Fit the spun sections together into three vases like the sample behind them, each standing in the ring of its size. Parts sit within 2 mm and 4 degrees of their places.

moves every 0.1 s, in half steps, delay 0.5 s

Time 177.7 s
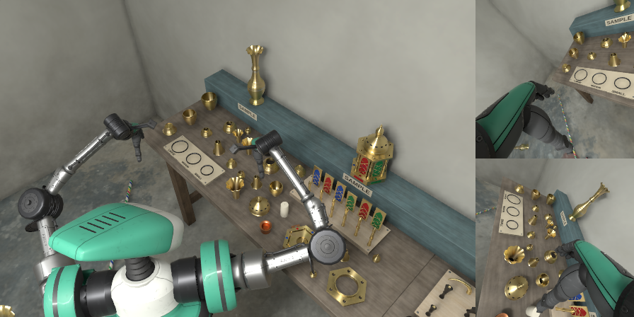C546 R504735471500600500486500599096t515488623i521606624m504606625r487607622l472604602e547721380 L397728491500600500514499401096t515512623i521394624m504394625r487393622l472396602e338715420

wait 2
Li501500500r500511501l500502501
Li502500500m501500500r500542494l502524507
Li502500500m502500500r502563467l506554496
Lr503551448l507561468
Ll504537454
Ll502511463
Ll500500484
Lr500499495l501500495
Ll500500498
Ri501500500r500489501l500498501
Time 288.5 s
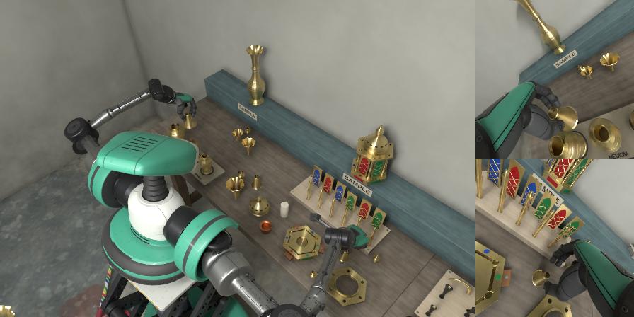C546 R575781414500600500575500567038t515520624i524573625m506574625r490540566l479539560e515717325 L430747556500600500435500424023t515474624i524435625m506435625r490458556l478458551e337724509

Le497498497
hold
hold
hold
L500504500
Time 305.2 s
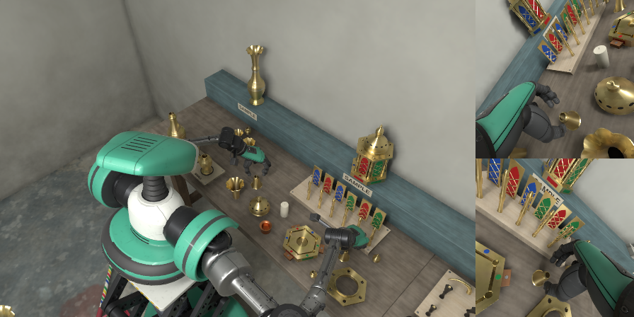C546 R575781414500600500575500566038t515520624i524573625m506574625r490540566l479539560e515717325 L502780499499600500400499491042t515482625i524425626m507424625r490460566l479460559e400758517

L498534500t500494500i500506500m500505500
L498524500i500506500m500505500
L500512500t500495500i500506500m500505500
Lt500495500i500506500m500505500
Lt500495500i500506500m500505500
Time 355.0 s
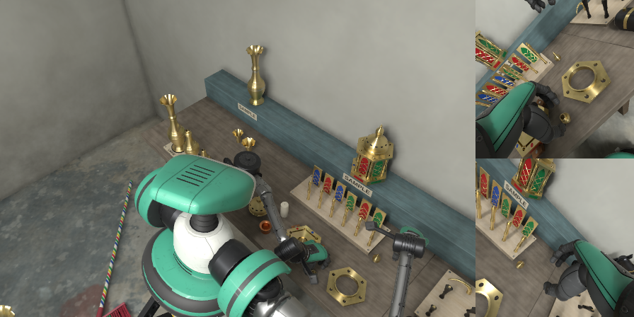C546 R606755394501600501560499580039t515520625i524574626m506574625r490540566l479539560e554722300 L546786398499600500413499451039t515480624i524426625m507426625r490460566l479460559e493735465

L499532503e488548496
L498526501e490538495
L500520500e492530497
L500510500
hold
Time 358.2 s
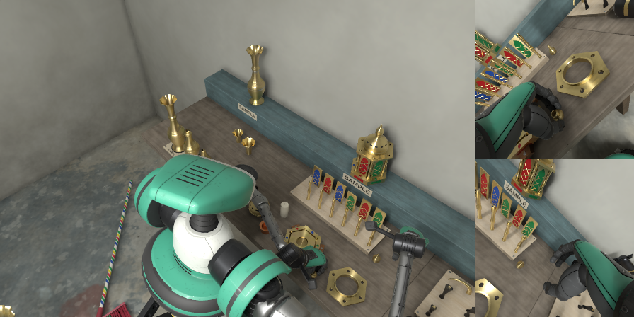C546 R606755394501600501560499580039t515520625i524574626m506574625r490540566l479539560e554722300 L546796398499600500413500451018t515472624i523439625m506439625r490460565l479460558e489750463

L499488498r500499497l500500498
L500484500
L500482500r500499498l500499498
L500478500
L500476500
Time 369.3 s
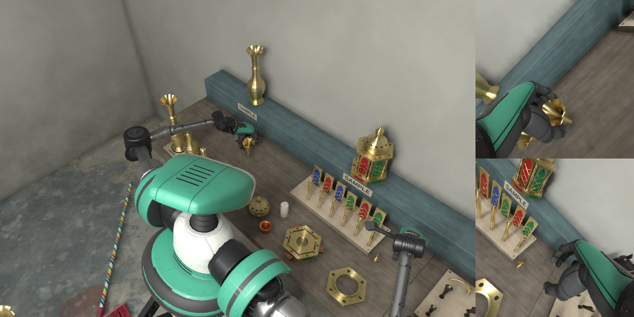C546 R606755394501600501560499580039t515520625i524574626m506574625r490540566l479539560e554722300 L495785545506600503413506451038t515484625i524429626m506433625r490460566l479461560e394729498

Li499506499m500505498r500500497l501499497
Lr500500497
L500498500r500500497l500500498
L500496500r500500497l500500498
L500494500l500500498
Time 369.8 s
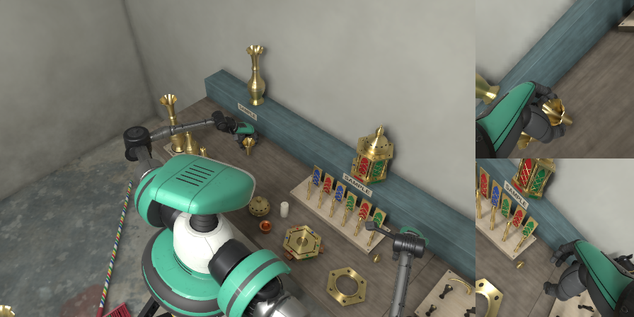C546 R606755394501600501560499580039t515520625i524574626m506574625r490540566l479539560e554722300 L495785545506600503413506451033t515480624i524430625m507433625r490460563l479461557e394729498

L500492500t501492499r500499497l500499498
L500490500i499507498m499505498l500499498
L500488500
L500486500t501491499r500499499l500499499
L500482500t501490499i499506499m500506498
L500478500t501489499r500499499
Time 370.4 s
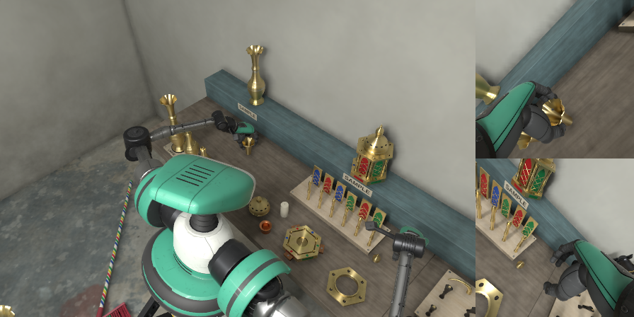C546 R606755394501600501560499580039t515520625i524574626m506574625r490540566l479539560e554722300 L495785545506600503413506451033t515480624i524430625m507433625r490460559l479460553e394729498

L500476500r499499499
L498476501r499498499
L498480501
L500486500
hold
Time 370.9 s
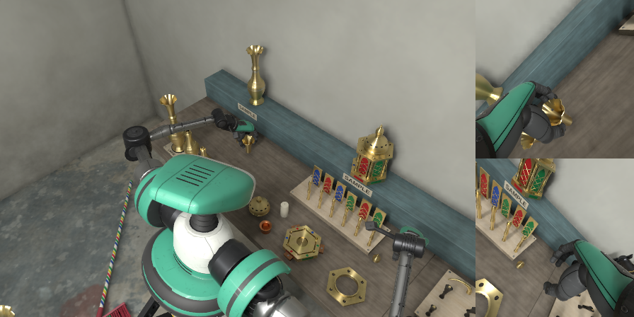C546 R606755394501600501560499580039t515520625i524574626m506574625r490540566l479539560e554722300 L495782545506600503413506451032t515480624i524431625m506434625r490459557l478459551e394728498

L500496500
hold
hold
L499480498
L495458498
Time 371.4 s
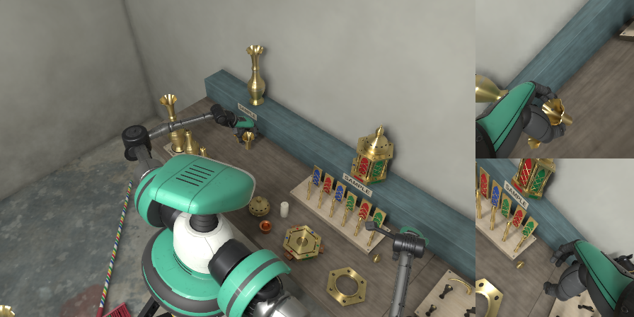C546 R606755394501600501560499580039t515520625i524574626m506574625r490540566l479539560e554722300 L495777546506600503413506451032t515479624i524431625m506434625r490457556l478458551e394728498

L481432496501496502500
L466418494501492502500
L443418490502484499500
L420430488502474499500
L406442485502470499500e433476449
L402448484502470499500e434482440
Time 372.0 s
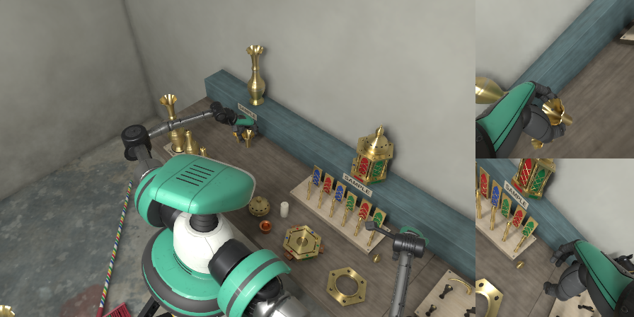C546 R606755394501600501560499580039t515520625i524574626m506574625r490540566l479539560e554722300 L494773545506600502413506451032t515479624i524431625m506434625r490457556l478458551e394727498

L401454482502470499500
L402452484503470501500
L399454483503470501500
L400452485502470499500
L402454484502470499500
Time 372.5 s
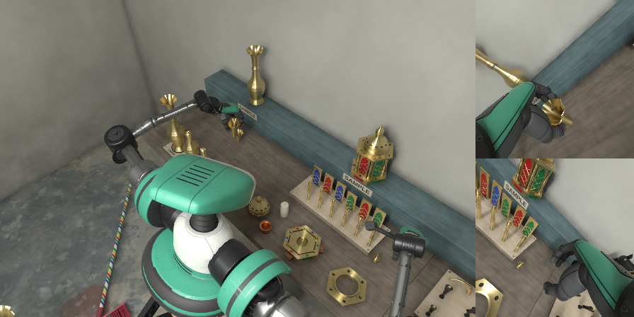C546 R606755394501600501560499580039t515520625i524574626m506574625r490540566l479539560e554722300 L478754543505600505423507437032t515479624i524431625m506434625r490457556l478458551e381720490

L408458484501472502500e471498441
L425468488501476502500e478506453
L446486493500482500500
L466508496500490500500
L482522498
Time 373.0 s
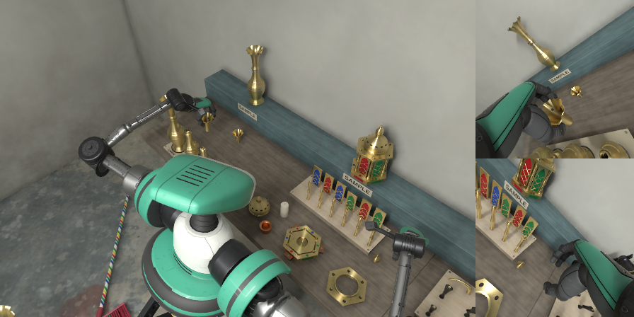C546 R606755394501600501560499580039t515520625i524574626m506574625r490540566l479539560e554722300 L451741540504599509443510418032t515479624i524431625m506434625r490457556l478458551e366716472

L493518498
hold
L500500500
hold
hold
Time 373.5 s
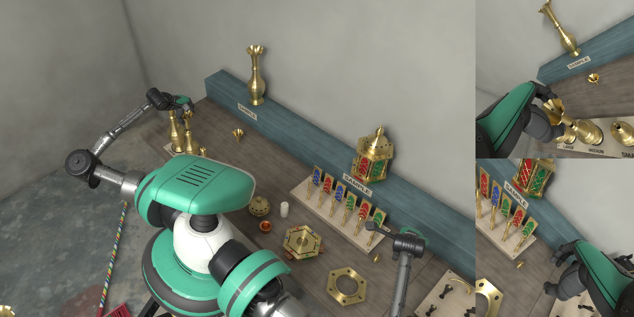C546 R606755394501600501560499580039t515520625i524574626m506574625r490540566l479539560e554722300 L434736537503599511459511409032t515479624i524431625m506434625r490457556l478458551e360717459

L500502500
L500504500502500499500
L500508500
L500510500
L500510500
L500510500
L500512500
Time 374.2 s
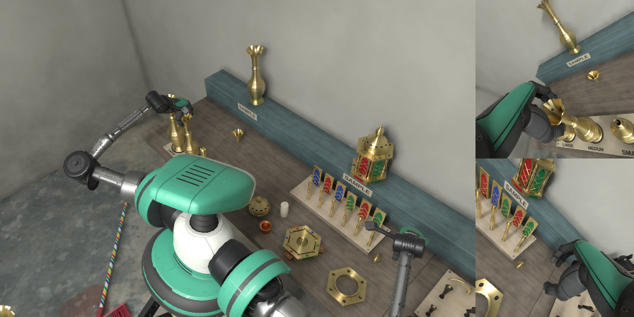C546 R606755394501600501560499580039t515520625i524574626m506574625r490540566l479539560e554722300 L433739537502599511459511409032t515479624i524431625m506434625r490457556l478458551e359717458

hold
hold
L500500500
hold
hold
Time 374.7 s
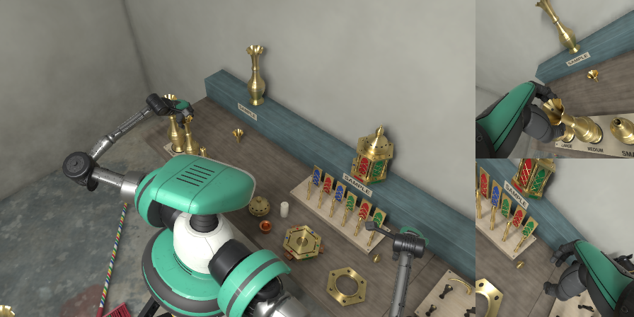C546 R606755394501600501560499580039t515520625i524574626m506574625r490540566l479539560e554722300 L433741537503599512459512409032t515479624i524431625m506434625r490457556l478458551e359717457

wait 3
L500498500t500494499i499504499m500504498
Lt500499500i500501500m500501500
Lt500501500i500499500m500499500
L499498498t500501500i500498500m500498500
Lt500502500i500498500m500498500
L500498500t500502500i500498500m500497500
Lt500507500i500492500m500490500r500502502l500501502
L500498500t500512500i500487500m500484500r500501504l501502503
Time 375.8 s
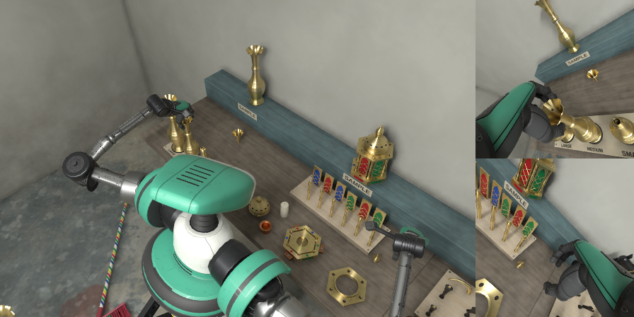C546 R606755394501600501560499580039t515520625i524574626m506574625r490540566l479539560e554722300 L433742538503599512459512409033t515480624i524430625m506433625r490457556l478458551e359717456

Lt500516500i500483500m500481500r500502507l500501503
Lt500511500m500486500l501501505
Lt500505500r500500504
Lr500500502l501501504
L500498500r500500502l500500502
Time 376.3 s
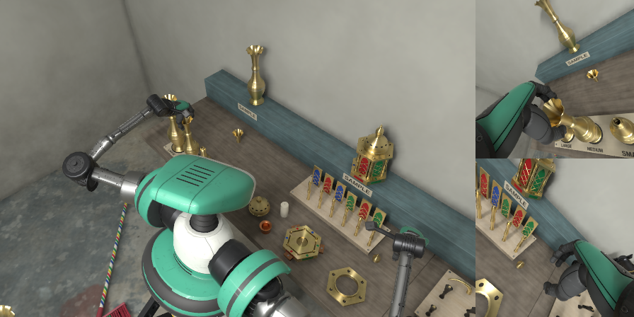C546 R606755394501600501560499580039t515520625i524574626m506574625r490540566l479539560e554722300 L433742537503599512459512409051t515488624i524421625m507422625r490458558l478459553e359716456

L500496500
L500480500r500500501l500500501
L500462500t500496500i500504500m500503500r500501501
L500440500i500503500m500501500
L500426500t500492501i499505501m500504500r500500499l501500499
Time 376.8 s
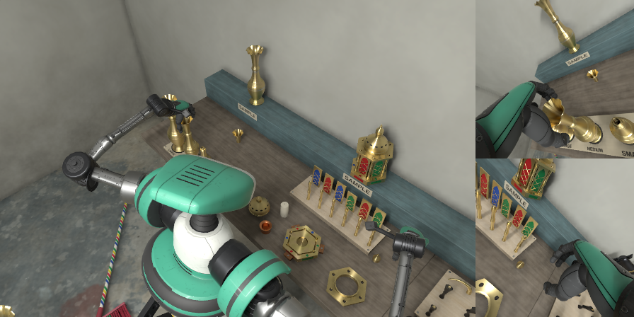C546 R606755394501600501560499580039t515520625i524574626m506574625r490540566l479539560e554722300 L433742537503599512459512409074t515498624i524409625m507409625r490459564l479461558e359716456

L505436502499498498500t500497500i500502500m500504500r501500500l501500500
L514458508499496498500t500495500i500504500m500503500r501500500
L525482516498488501500t500501500i500500499r500500501
L537502524498480501500i500499500
L555518532497472499500
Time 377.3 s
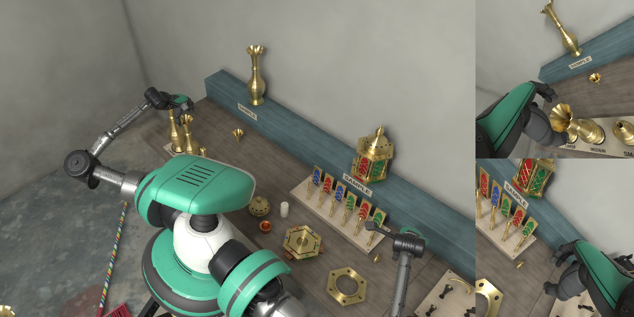C546 R606755394501600501560499580039t515520625i524574626m506574625r490540566l479539560e554722300 L433732537503599512459512409068t515495624i524412625m507410625r490460566l478461559e360716459

L568528538499466498500
L574532542499464498500
L575534544497464499500
L575534544497464499500
L575534544499464498500
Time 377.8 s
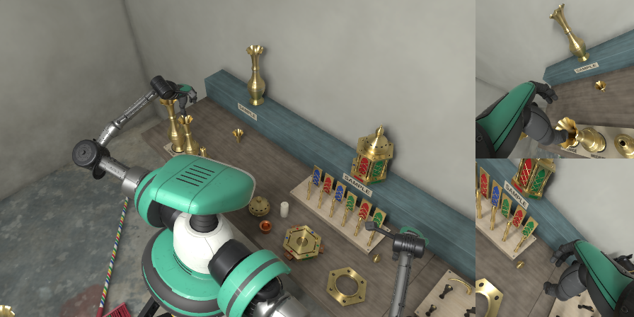C546 R606755394501600501560499580039t515520625i524574626m506574625r490540566l479539560e554722300 L439725541502599511469511405063t515492625i524414625m507413625r490460566l479461559e365714469

L572534543499464498500e601542566
L569536540497464499500e600534554
L560538535498464501500
L552544529500466500500
L539540524500472500500
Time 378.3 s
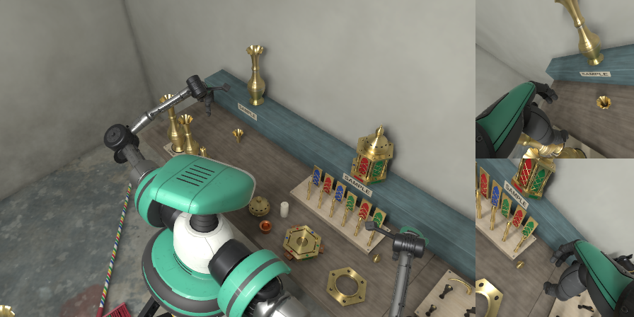C546 R606755394501600500560499580039t515520625i524574626m506574625r490540566l479539560e554722300 L461735553500600508505508400064t515492625i524414625m507413625r490460566l479461559e389722496

L527538515499480498500
L522540513499490498500
L522548513
L520554512
L514558509
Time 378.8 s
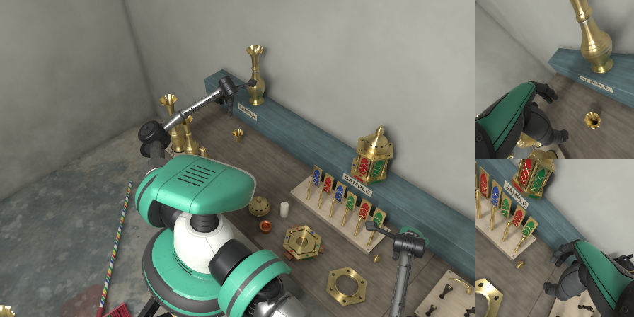C546 R606755394501600500560499580039t515520625i524574626m506574625r490540566l479539560e554722300 L476745561498600506533506406064t515492625i524414625m507413625r490460566l479461559e409728504

L508560505
L505562502
L503562501
L500560500
L500554500
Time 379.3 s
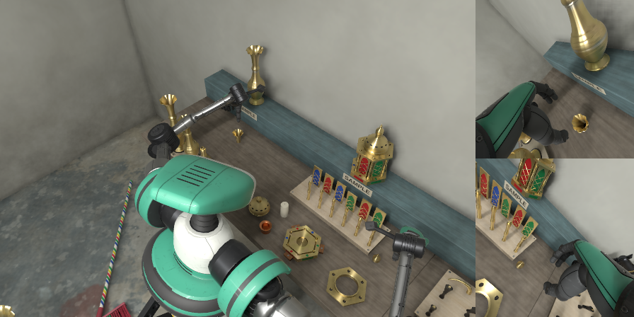C546 R606755394501600501561499580039t515520625i524574626m506574625r490540566l479539560e554722300 L481757564498600505540505408064t515492625i524414625m507413625r490460566l479461559e417733505

L499544498e495506498
L499524498
hold
hold
hold
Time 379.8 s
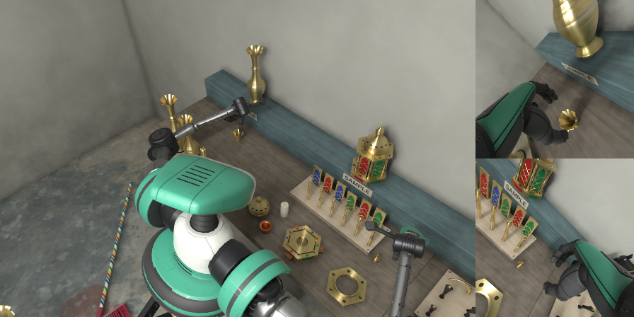C546 R606755394501600501560499580039t515520625i524574626m506574625r490540566l479539560e554722300 L483775565498600505539505408064t515492625i524414625m507413625r490460566l479461559e416739504

L498512501
L498524501
L500536500501500502500
L500540500t500498500i500503500m500503500
L500538500t500496500i500505500m500505500
L500528500i500505500m500505500
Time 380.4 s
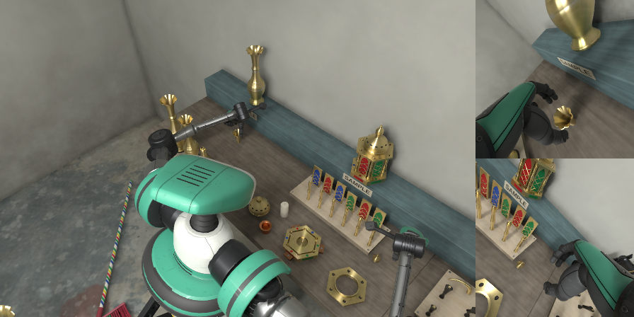C546 R606755394501600501560499580039t515520625i524574626m506574625r490540566l479539560e554722300 L482778565498600505539505408064t515492625i524414625m507413625r490460566l479461559e415739504

L500514500t500496500i500505500m500505500
Lt500496500i500505500m500505500
Lt500496500i500505500m500505500
Lt500496500i500505500m500505500
Lt500496500i500505500m500505500
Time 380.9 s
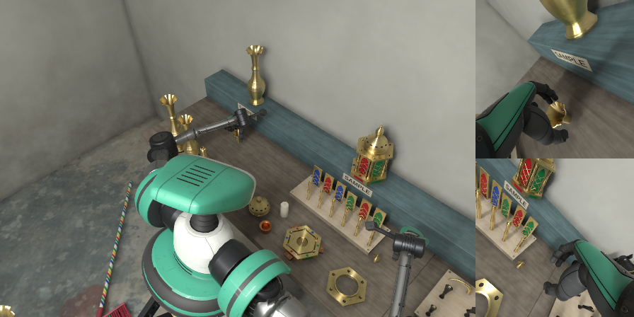C546 R606755394501600501560499580039t515520625i524574626m506574625r490540566l479539560e554722300 L482787565498600505539506408058t515490625i524417625m506417625r490460566l479461559e416742503

Lt500496500i500505500m500505500
Lt500495500i500505500m500505500
Lt500495500i500505500m500505500
Lt500495500i500505500m500505500
Lt500495500i500505500m500505500
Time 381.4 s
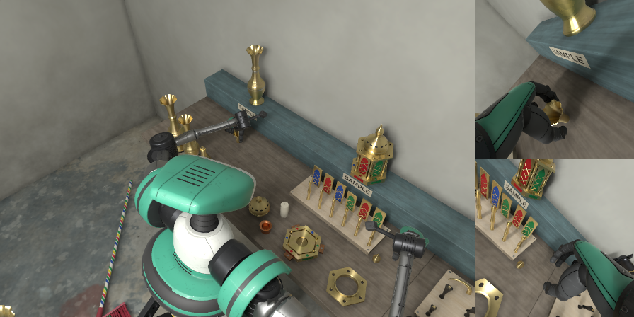C546 R606755394501600501560499580039t515520625i524574626m506574625r490540566l479539560e554722300 L482789565498600505539506408046t515485625i524424625m506424625r490460566l479461559e416742503

Lt500495500i500505500m500505500
Lt500494500i500505500m500505500
Lt500500499i500499500m500505500
Lm500505500
Lt500495499i499503499m500501499
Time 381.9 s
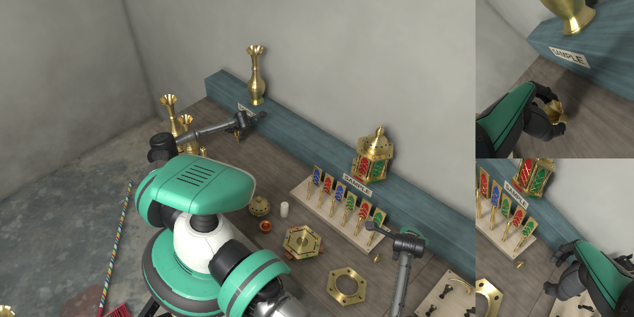C546 R606755394501600501560499580039t515520625i524574626m506574625r490540566l479539560e554722300 L482789565498600505539506408031t515478625i524432625m506432625r490460566l479461559e416742503

Lt501489499i499506499m500502499r500500498l500500499
Lr500500497l500500497
Lt501490498i499505499m500504498
Li499506499r500500497l501500497
Lr500500497
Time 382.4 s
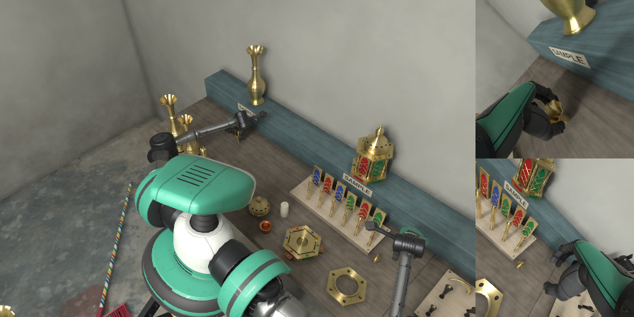C546 R606755394501600501560499580039t515520625i524574626m506574625r490540566l479539560e554722300 L482788565498600506539506408025t515476624i524433626m506438626r490460566l479461559e416742503

L500498500t500491498l501499498
L500494500r500500497l500499498
L500492500
L499490498r500499497l500500498
L499490498
L500486500r500499498l500499498
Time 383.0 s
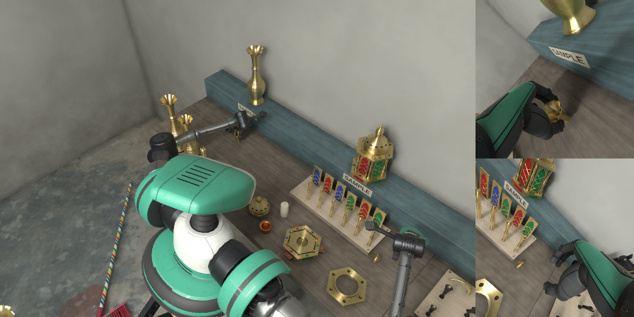C546 R606755394501600501560499580039t515520625i524574626m506574625r490540566l479539560e554722300 L482789565498600505539506408022t515473624i524435626m507438625r490460561l479461555e416742503

L500482500
L500480500
L500478500r499499499l500499499
L500476500
L500478500
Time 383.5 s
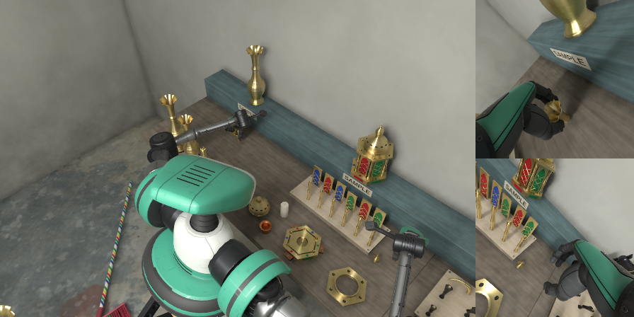C546 R606755394501600501560499580039t515520625i524574626m506574625r490540566l479539560e554722300 L482787565498600506539506408022t515473624i524435626m507438625r490459558l479460553e415742503

L500484500
hold
hold
hold
L499486496
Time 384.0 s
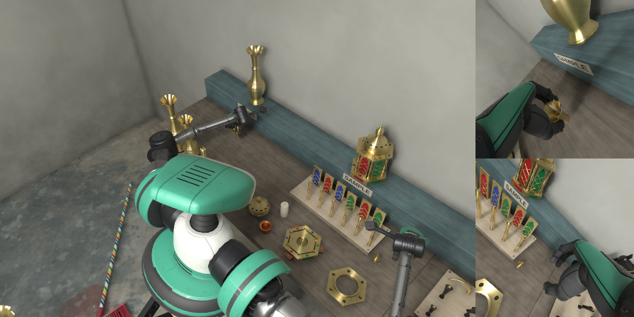C546 R606755394501600501560499580039t515520625i524574626m506574625r490540566l479539560e554722300 L482782565498600505539506408022t515473624i524435626m507438625r490458556l478458551e416740504

L495472493500502500500
L491470488500510500500
L487476483501518502500
L482478475503528501500
L477474468502534499500
